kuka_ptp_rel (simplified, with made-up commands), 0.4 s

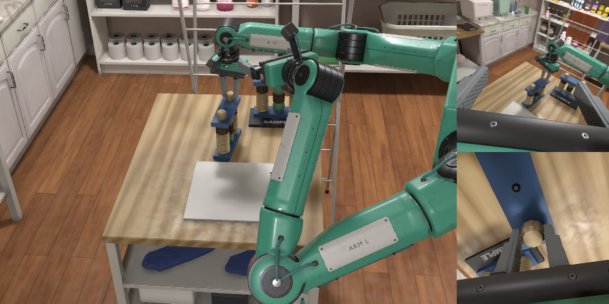R joints 77 26 -64 44 -113 95 -74, 797 -329 163, 0 0 -100, 100 -2 0, 28. L joints 63 36 -23 134 -121 77 33, 523 105 536, 71 -67 -20, -68 -73 2, 110. Torso joints 723. Base. Camera 136 1229 1135, 32 -75 -58, -93 -38 -3

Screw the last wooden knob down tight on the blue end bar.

R: PTP_REL {A1 -1.53, A2 -0.46, A3 4.15, A4 0.31, A5 -3.77, A6 0.88, A7 46.86}
R: GRIP(17.8)
